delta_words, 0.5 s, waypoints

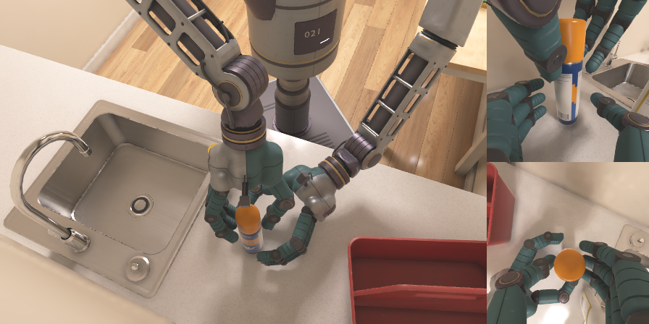R -62 801 304, -3 93 -36, -100 -4 0, 55, tips 0 -41 232, 37 38 234, 0 42 235, -37 38 234. L -59 900 305, -82 22 -53, -54 0 84, 108, tips 0 69 231, 37 -67 234, 0 -67 234, -37 -67 234. Camera 968, -8 86 50, 100 10 0

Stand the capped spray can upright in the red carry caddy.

R right 1 up 16 near 1 close 20t500523493i500488497m500481496r500487497 L right 11 up 3 away 7 open 2t500501500i500499500m500499500r500499500
